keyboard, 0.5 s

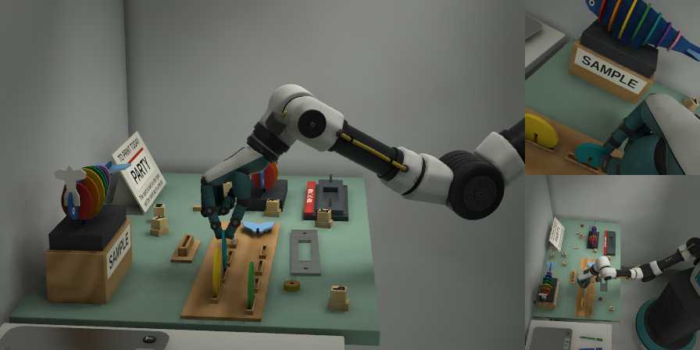R -60 448 1314, -3 97 -24, -99 0 11, 0, tips 15 38 124, 16 53 126, 7 43 71, -10 40 63, -21 39 57. Base. Camera 1326, 0 26 96, 100 0 0

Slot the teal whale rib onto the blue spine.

> d15 r48 w79 i1 e19 j1 middle 0 0 -5 ring 0 0 -4 little 0 1 -3
